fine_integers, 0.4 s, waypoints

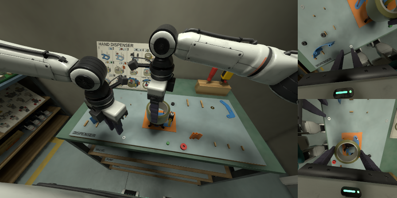R 417 7 135, 1 -1 -100, 98 -19 1, 99. L 331 170 87, 0 1 -100, -36 -93 -1, 29. Base. Head 8 45. Camera 150 11 465, 70 9 -71, 13 -99 0
41691,716,13492,24100,19962,9,9949,33056,16985,8693,-30815,5708,12,2948,0,0,0,1311,7926

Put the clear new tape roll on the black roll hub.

41786,689,11513,24121,19941,10,9156,33023,16963,8713,-30819,5695,20,2948,4,-2,-2,1317,7924
